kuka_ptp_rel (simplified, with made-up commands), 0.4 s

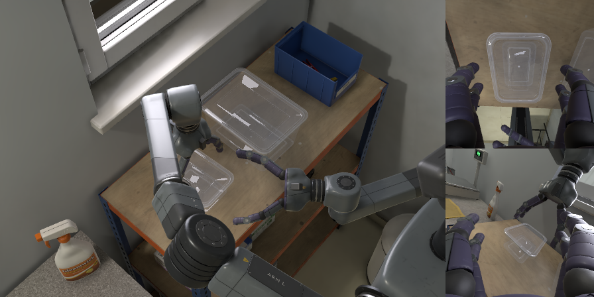R joints 6 50 -51 135 -46 -27 142, 536 36 1147, 79 61 -2, 55 -70 45, 151, tips 22 -87 176, 22 87 176, -22 87 176, -22 -87 176. L joints 115 20 -126 68 -57 77 -53, 697 51 1110, 0 0 -100, 3 -100 0, 151, tips 22 88 176, 22 -88 176, -22 -88 176, -22 88 176. Torso joints 718. Camera 38 614 2441, 39 -41 -83, -74 -67 -2

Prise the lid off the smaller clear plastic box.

R: PTP_REL {A1 -5.37, A2 -20.88, A3 -6.90, A4 -5.68, A5 -8.05, A6 -23.99, A7 3.87}
L: PTP_REL {A1 -0.14, A2 -0.13, A3 -0.04, A4 -0.10, A5 -0.02, A6 -0.08, A7 0.03}
SET_torso({t1 1.4})
